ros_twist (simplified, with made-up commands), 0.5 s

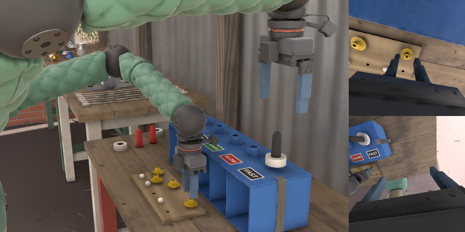R 721 -439 399, 0 0 -100, 0 -100 0, 110. L 665 -116 62, 0 0 -100, 1 -100 0, 35. Base. Camera 237 -1101 611, 35 89 -29, 93 -37 -2

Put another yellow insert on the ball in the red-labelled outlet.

right_twist: {linear: {x: 0.001, y: 0.000, z: 0.000}, angular: {x: 0.00, y: 0.00, z: 0.00}}
right_gripper: {position: 0.110}
left_twist: {linear: {x: 0.001, y: 0.001, z: -0.048}, angular: {x: 0.00, y: 0.00, z: 0.00}}
left_gripper: {position: 0.035}
cmd_vel: {linear: {x: 0.000, y: 0.000}, angular: {z: 0.000}}
